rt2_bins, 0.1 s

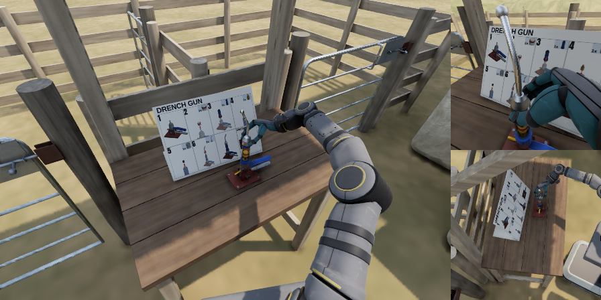R 602 -19 202, -26 67 -69, 93 36 0, 27, tips 13 19 105, 18 58 106, 4 58 105. Base. Camera 22 146 710, 72 -11 -68, -15 -99 0

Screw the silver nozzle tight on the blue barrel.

0 128 128 128 128 128 127 220 128 129 127 128 128 128 128 129 128 128 128 128
